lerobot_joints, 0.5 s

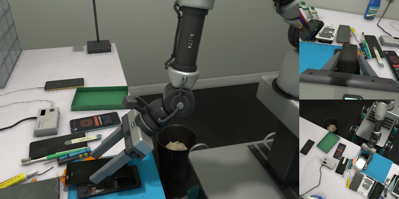R joints 3 45 12 124 -162 40 -15, 602 41 40, 75 -3 -66, -4 -100 0, 73. Torso joints 144. Camera 571 559 555, -17 -83 -54, -98 21 0
{"j1.pos": 3.1, "j2.pos": 45.4, "j3.pos": 11.8, "j4.pos": 124.4, "j5.pos": -162.0, "j6.pos": 40.0, "j7.pos": -15.3, "grip.pos": 57, "t1.pos": 144.1}

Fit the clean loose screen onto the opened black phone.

{"j1.pos": 2.5, "j2.pos": 44.8, "j3.pos": 13.3, "j4.pos": 127.5, "j5.pos": -163.7, "j6.pos": 42.1, "j7.pos": -15.4, "grip.pos": 55, "t1.pos": 144.0}
